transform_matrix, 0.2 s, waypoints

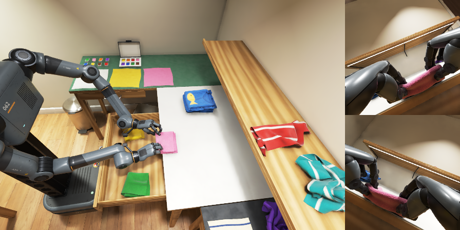R 695 -102 841, 71 31 -63, 67 -1 74, 5, tips 16 31 124, 24 54 125, 6 52 125, -13 42 57. L 696 -1 838, 69 -34 -64, -68 1 -74, 7, tips 15 -38 123, 24 -57 127, 6 -66 122, -14 -43 56. Base. Camera 656 -577 1721, 14 62 -77, 99 -15 5
right matrix: -0.220 0.670 0.709 0.695 0.952 -0.013 0.307 -0.102 0.215 0.742 -0.635 0.841; gripper: 0.005; thumb: 0.016 0.031 0.124; index: 0.024 0.054 0.125; middle: 0.006 0.052 0.125; ring: -0.013 0.042 0.057
left matrix: -0.259 -0.677 0.689 0.696 -0.940 0.014 -0.340 -0.001 0.220 -0.736 -0.641 0.838; gripper: 0.007; thumb: 0.015 -0.038 0.123; index: 0.024 -0.057 0.127; middle: 0.006 -0.066 0.122; ring: -0.014 -0.043 0.056
base: 0.000 0.000 0.000

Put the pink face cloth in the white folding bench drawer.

right matrix: -0.208 0.706 0.677 0.695 0.951 -0.015 0.307 -0.103 0.227 0.708 -0.668 0.851; gripper: 0.000; thumb: 0.022 0.072 0.104; index: 0.022 0.033 0.115; middle: 0.006 0.031 0.113; ring: -0.013 0.043 0.057
left matrix: -0.248 -0.710 0.659 0.696 -0.941 0.013 -0.339 -0.001 0.232 -0.704 -0.671 0.848; gripper: 0.000; thumb: 0.022 -0.074 0.104; index: 0.022 -0.027 0.113; middle: 0.006 -0.060 0.120; ring: -0.013 -0.042 0.057
